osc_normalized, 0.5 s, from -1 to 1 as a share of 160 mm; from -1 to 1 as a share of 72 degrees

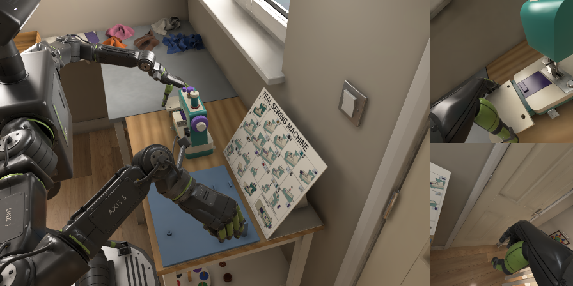R 410 -435 291, 14 -10 -98, 81 -56 17, 23, tips 15 20 124, 15 73 125, 7 44 74, -10 40 66, -22 39 59. L 485 416 68, -1 -9 -100, -100 -2 1, 96, tips 16 16 122, 21 -107 124, 4 -105 126, -13 -105 122, -28 -99 105. Base. Camera 259 -878 930, 22 73 -64, 95 -30 -1

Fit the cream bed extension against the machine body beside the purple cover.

[0.000, 0.000, 0.000, 0.000, 0.000, 0.000, 0.51, 0.000, 0.000, 0.000, 0.000, 0.000, 0.000, 0.000, 0.000, 0.000, 0.000, 0.000, 0.000, 0.000, 0.000, 0.000, 0.070, -0.034, 0.013, 0.057, -0.003, -0.006, -0.92, 0.000, 0.000, 0.000, 0.000, 0.000, 0.000, 0.000, 0.000, 0.000, 0.000, 0.000, 0.000, 0.000, 0.000, 0.000, 0.000, 0.000, 0.000]
